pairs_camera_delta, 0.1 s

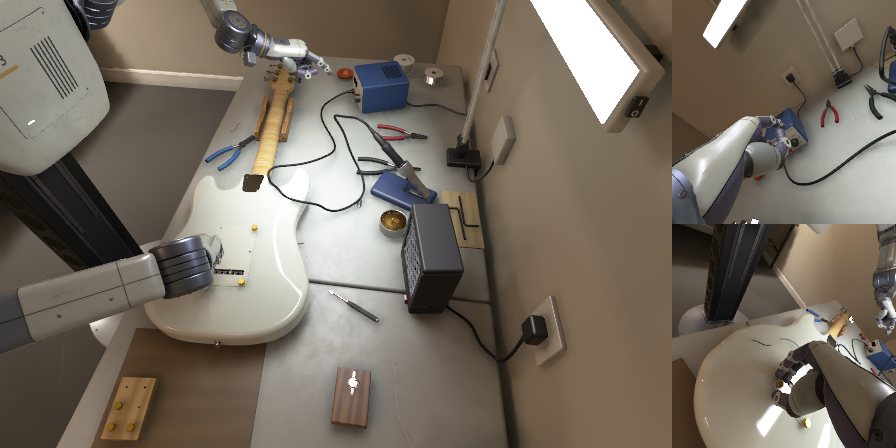R -254 103 723, 1 61 79, -33 -75 58, 17, tips 15 31 124, 24 63 125, 6 63 126, -10 40 66, -22 39 59. L -77 -389 1031, 37 49 79, -90 40 16, 0, tips 33 -78 94, 29 -110 121, 5 -40 64, -10 -37 59, -22 -37 54. Base. Camera 716, 0 -61 -79

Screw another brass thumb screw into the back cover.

R: position x=+0 y=-1 z=+1 rotation rx=-0.1 ry=-19.6 rz=-25.4 grip=+1 thumb thumb_x=+0 thumb_y=+0 thumb_z=+0 index index_x=+0 index_y=+0 index_z=+0 middle middle_x=+0 middle_y=+0 middle_z=+0 ring ring_x=+0 ring_y=+0 ring_z=+0 little little_x=+0 little_y=+0 little_z=+0 | L: position x=+0 y=-1 z=+0 thumb thumb_x=+0 thumb_y=+0 thumb_z=+0 index index_x=+0 index_y=+0 index_z=+0 middle middle_x=+0 middle_y=+0 middle_z=+0 ring ring_x=+0 ring_y=+0 ring_z=+0 little little_x=+0 little_y=+0 little_z=+0 | base forward=+0 left=+0 turn_left=+0.0
